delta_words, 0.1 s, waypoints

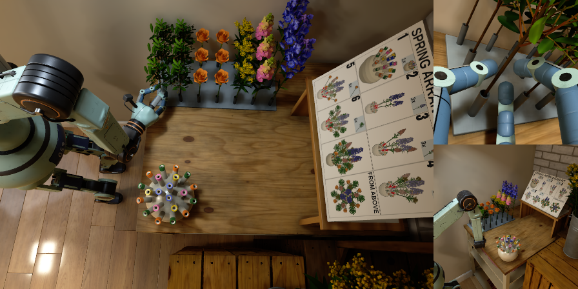R -155 866 490, 44 8 89, 90 2 -44, 20, tips 0 -18 146, 15 9 147, -15 8 147. Base. Camera 955, 4 95 32, 100 -4 0

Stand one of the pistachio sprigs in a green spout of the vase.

R left 4 up 1 away 4 tipaway 0 close 1t500500500i499501500m500501499 B500500500
